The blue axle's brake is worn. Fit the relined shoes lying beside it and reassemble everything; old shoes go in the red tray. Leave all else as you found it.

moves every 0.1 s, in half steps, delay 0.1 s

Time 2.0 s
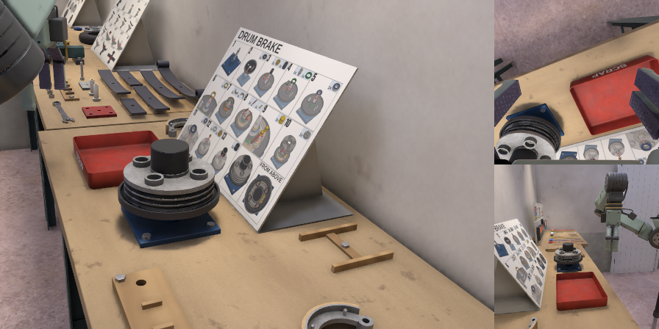C523 R413562457500600500492500600120e433525372

hold
B503503500
B510510500
B519520500
B528528500
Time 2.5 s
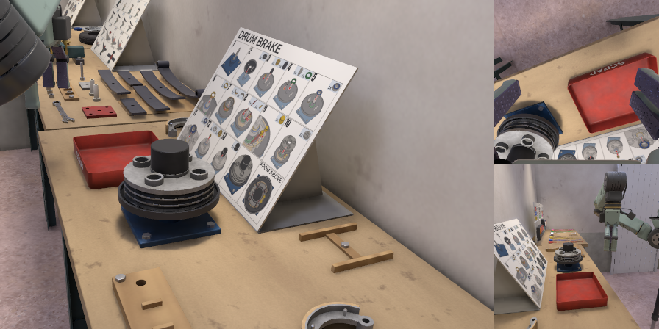C523 R415562459500600500492500600120e434525374

B534534500
B536536499
B534534499
B528528500
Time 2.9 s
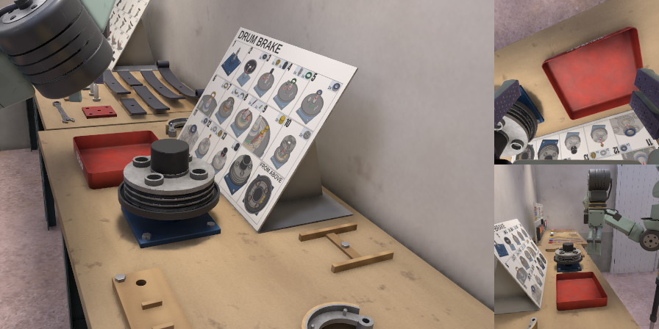C523 R428562475500600500493500600120e446525388

B519519500
B510510500
hold
hold
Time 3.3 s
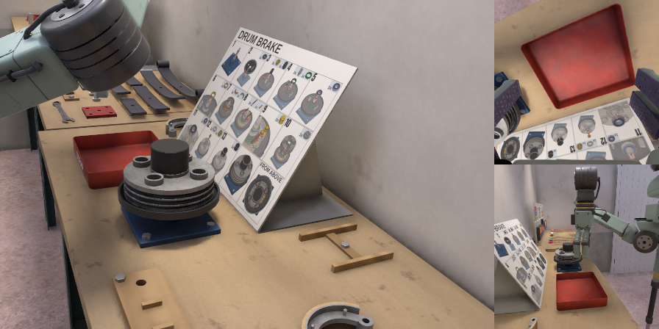C523 R435563483500600500493500600120e455525398

hold
hold
hold
hold
R517498480500494500460
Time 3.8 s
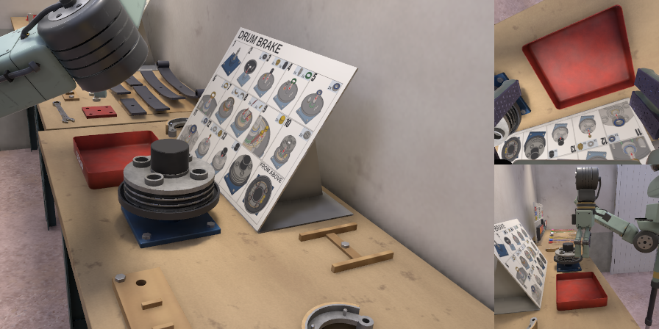C523 R434562482500600500493500600120e454525397

R536498457500486500460
R556496431500476500460e497532432
R569496416500470500500e481518413
R574494411500470500500e465500405
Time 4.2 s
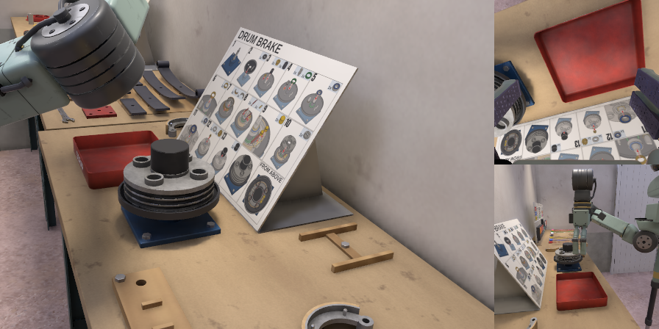C523 R441562474500600500483500599120e454529389

R577494406498468499500e456492407
R576494408498468499460e454490418
R575494410498470499500e460500431
R578494407498470499500e457496436
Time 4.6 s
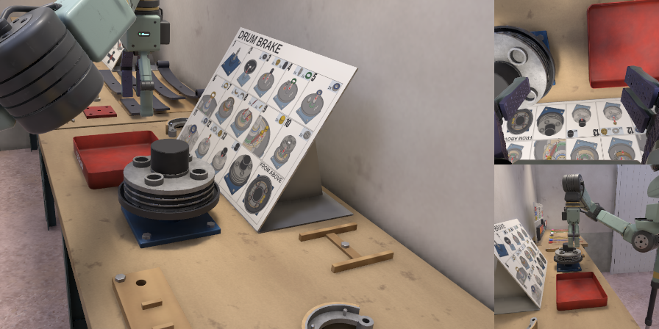C523 R456561455500600501461499592100e446529370

R573496413500470500500e466506448
R562496426498474499500e472504462
R545498446498480499500e474490474
R526498469498488499500e479482485
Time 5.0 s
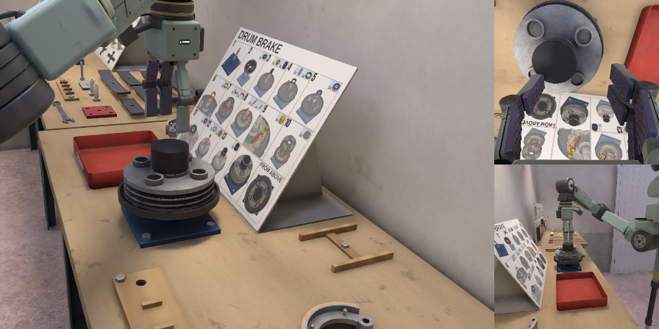C523 R471560437499600501443499582075e439531359

hold
hold
hold
hold
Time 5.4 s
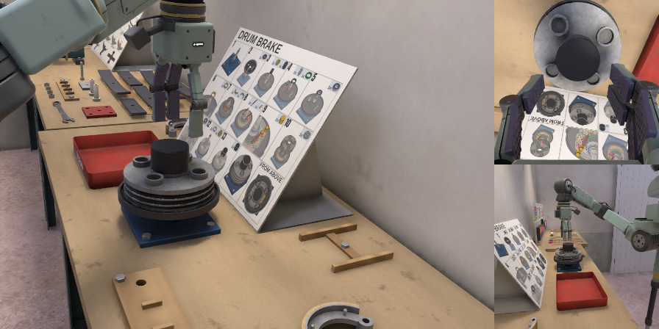C523 R475560433499600500438500579075e437529357

R492510497501500498492
R486520492
R483524489
R485526491
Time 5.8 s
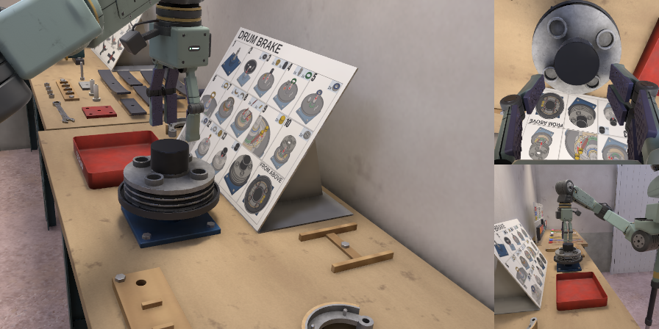C523 R474561433500600500438500579074e436530355

R490534494
R497538498
R500532500
R500520500
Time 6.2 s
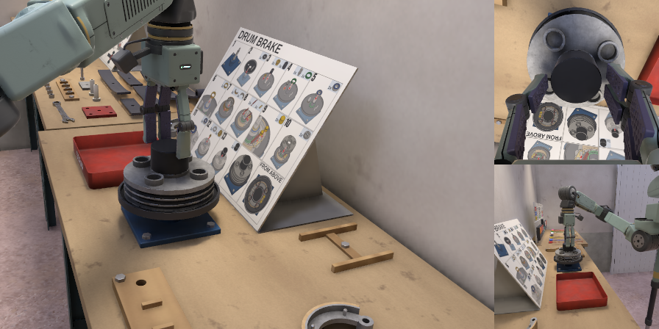C523 R471567431500600500438500579067e435533352

R500510500
hold
R500500500
R500498500498500499477
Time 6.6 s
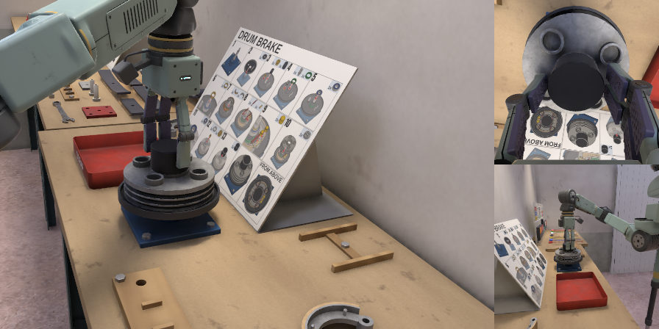C523 R471571431500600501439500579067e435535352

hold
R500500500
hold
hold
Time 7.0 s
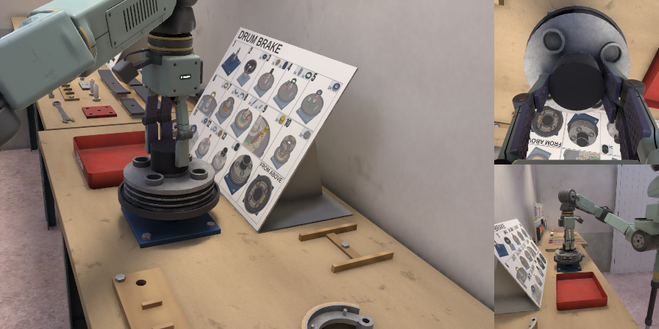C523 R471571431501600500439501579058e435534352

hold
hold
hold
R500496500
R500490500
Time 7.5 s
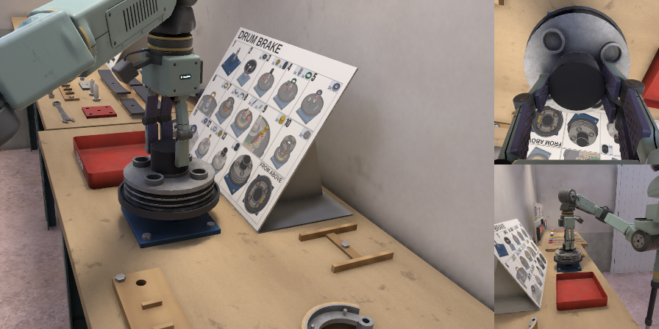C523 R471571431501600500439501579057e435534352

R500480500
R498466499500502500500
R498450499500508500500
R497436493500520500500
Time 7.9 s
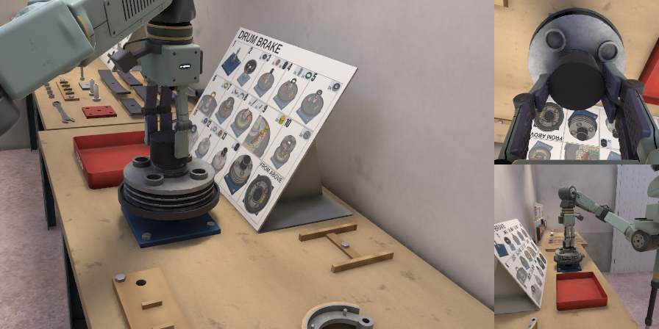C523 R471566431501600500439501579057e435533353

R485450472500554500500e457452485
R472484447500590500500e428456460
R465512431502610501500e410466447
R465526431502610501500e409474449
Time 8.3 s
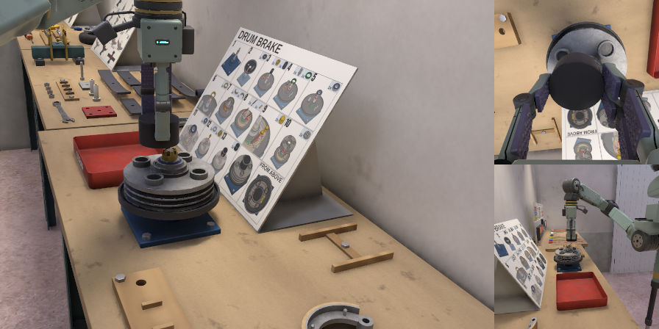C523 R468558425501600499472501596057e427524350

R464532433501612503500e419494452
R464536433499614502500e424504455
R466542437499612502500e435520457
R471550444500610500500e439520462
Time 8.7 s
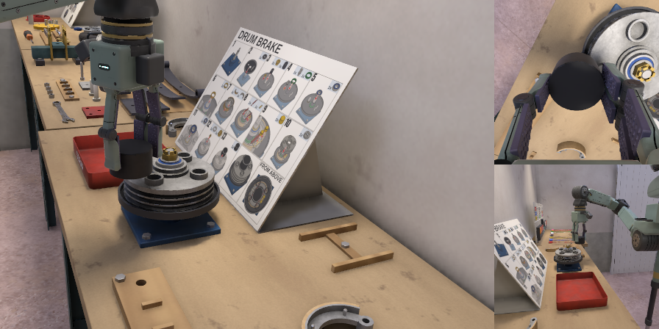C523 R460565410500600500558500581057e409522339

R477562457500612500500e452526468
R484572469500612500500e464522478
R489578479502612501500e479534480
R492578483500608500500e483524485
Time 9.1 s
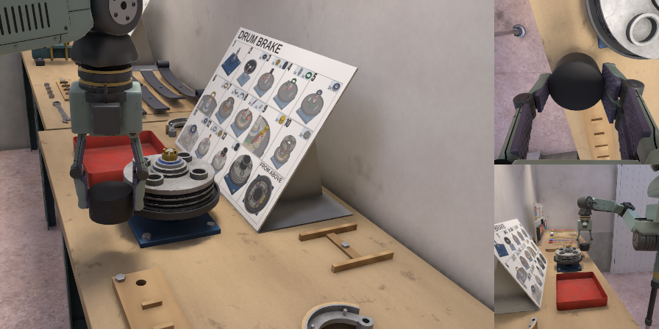C523 R455579401500600499599500514057e399527333

R495572490500580500500
R496562495500550500500
R498542499500524500500
R500522500
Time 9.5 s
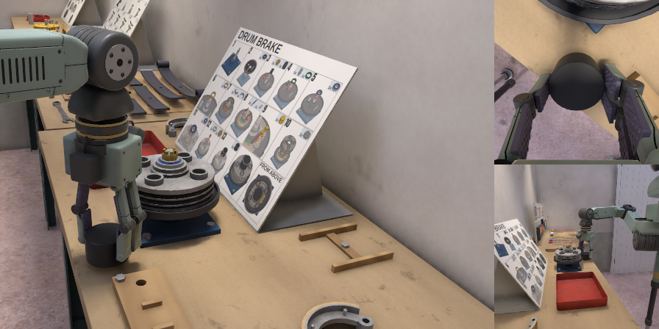C523 R454592400499600500594501466057e396530330

hold
hold
hold
R500500500500500500512
hold
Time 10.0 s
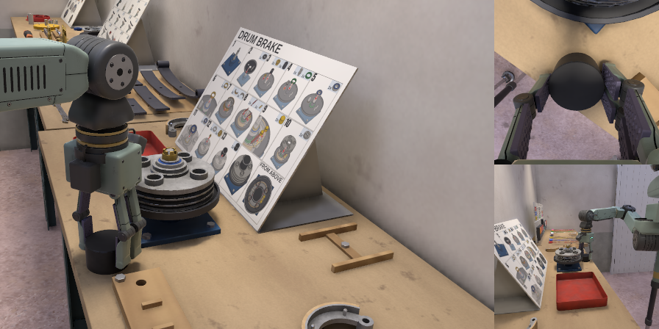C523 R454595400500600500593500462057e397531330

hold
hold
hold
hold
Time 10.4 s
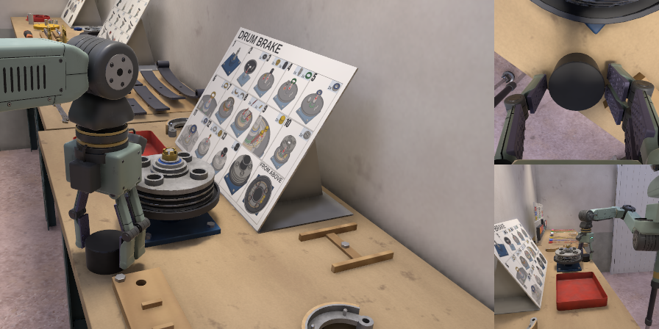C523 R454595400500600500593500462069e397531330

R500474500
R502446501500508500464e496492500
R505426508500542500500e507488507
R508420514500580500500e512476515
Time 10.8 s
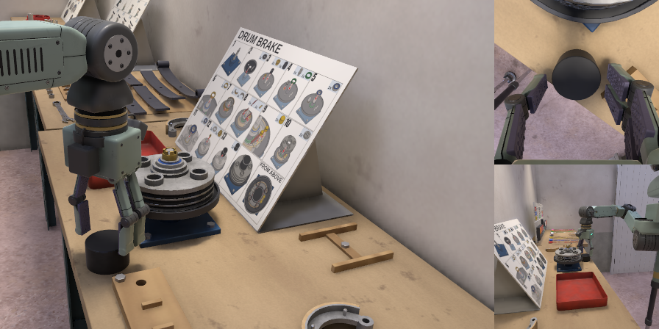C523 R454588400500600500590500457067e396530331

R514424527500604500500e526466523
R520428540500614500500e543470529
R527438552502616501500e551466536
R532448558502616501500e561472542
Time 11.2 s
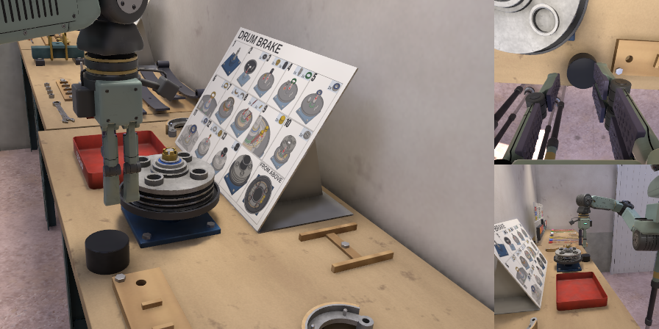C523 R458572406500600500538500407035e401524335

R535458562500612500500e564476544
R534466566500612500500e570486546
R537470570500616500500e575496549
R537476570500612500500e577506550
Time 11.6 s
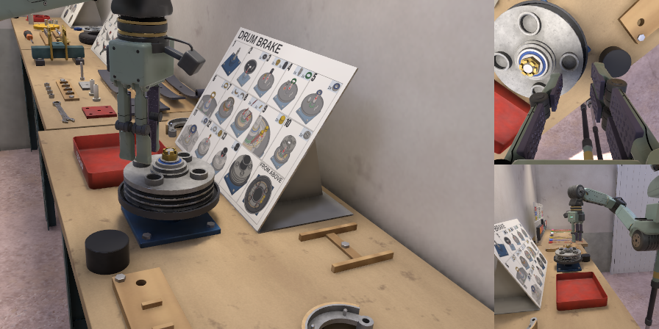C523 R465564419500600500459500409033e414519344

R533494560500604500500e570518543
R524518545500590500500e549518531
R515524526501562498500e524510515
R507512511501528498500
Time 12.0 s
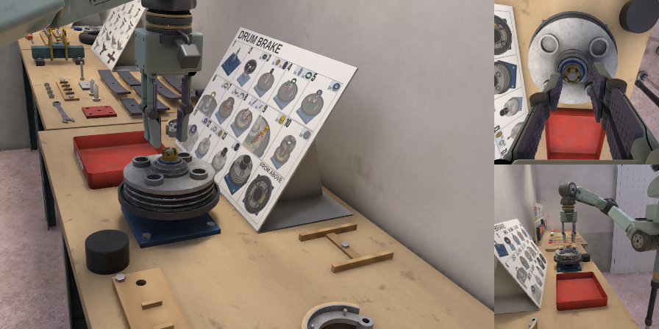C523 R471564431499600500410499457033e428521353

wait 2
R500500500500500500500
hold
R500500500500508500500
R498504499500530500500e497498498
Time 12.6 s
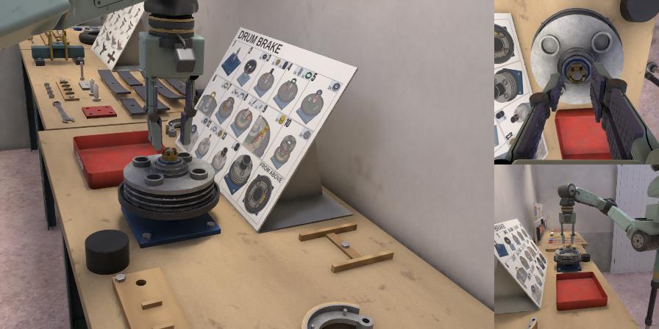C523 R471565431500600500407500462033e429521353

R499506497500550500500e502510497
R501508498500560500500
R500510500500556500500e493492500
R497518501500534500500
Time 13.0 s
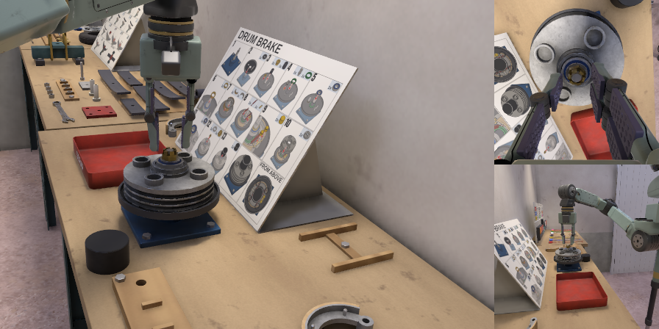C523 R471565431500600500401500486033e428521353

R500522500
R501520498
R500512500500500500476
hold
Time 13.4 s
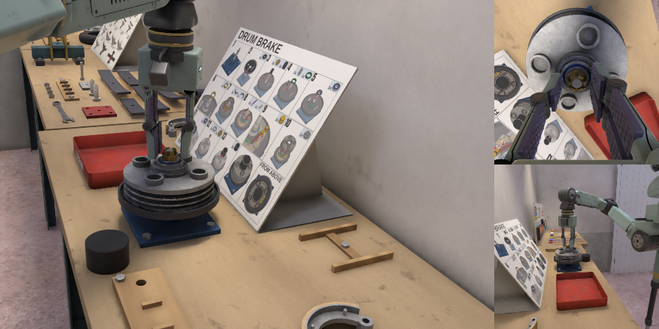C523 R471570431500600500400500507033e428521353

hold
hold
hold
hold
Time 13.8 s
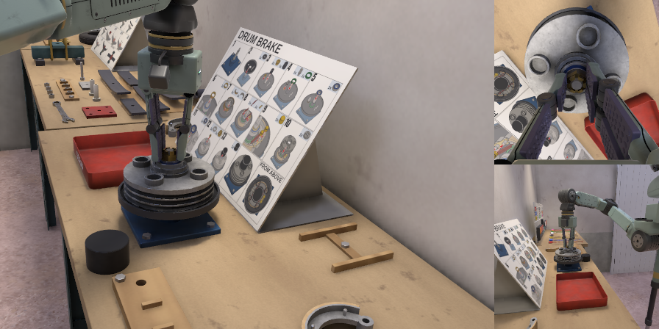C523 R471570431500600500400500507021e428522352

hold
hold
R500500500500452500500
R500500500500402500500
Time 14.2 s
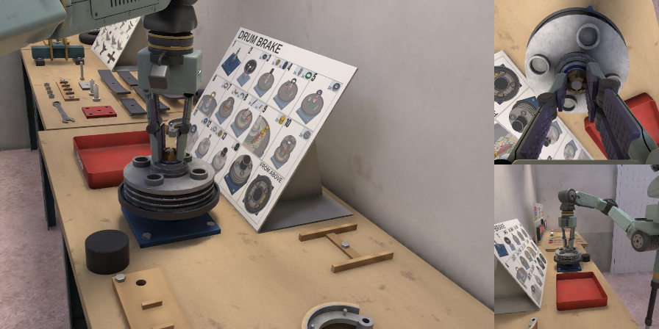C523 R471570431500600500400500507021e428522352

R500500500500380500500
R500500500500380500500
R500500500500380500500e517530499
R500500500500380500500e509516501
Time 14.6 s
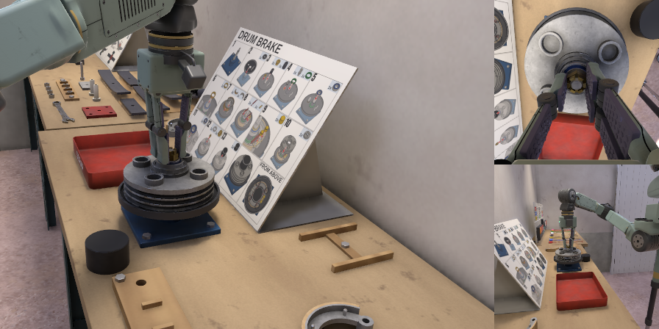C523 R471570431500600500423500436021e433531352

R500500500500378500500e501504498
R498500499500380500500e498498499
R498500499500378500500e501504498
R498500499500378500500e498498499
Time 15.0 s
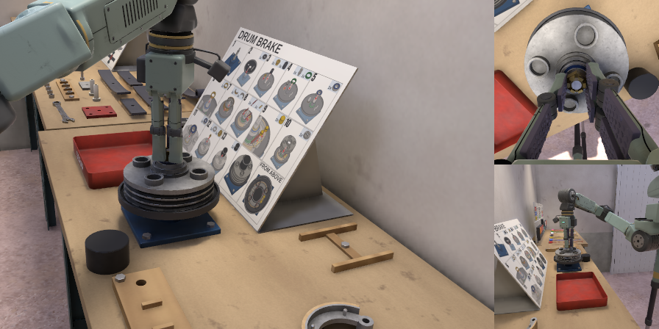C523 R471570431500600500499500400021e434532352

R498500499500376500500e502504501
R498500499500378500500e498498499
R498500499500378500500e500500500
R498500499500378500500e500500500
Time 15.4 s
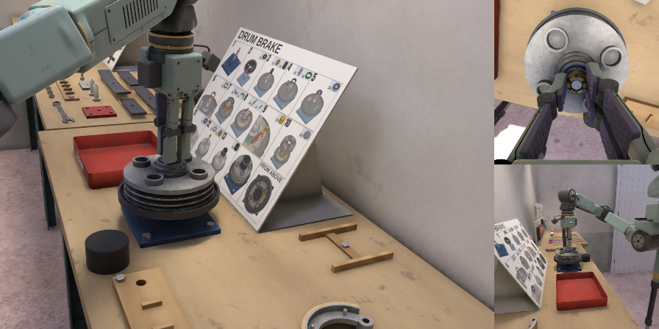C523 R471570431500600500576500435021e434533352

R498500499500380500500e497498498
R499500497500380500500e497496501
R499500497500376500500e499496502
R499500497500378500500e499496502
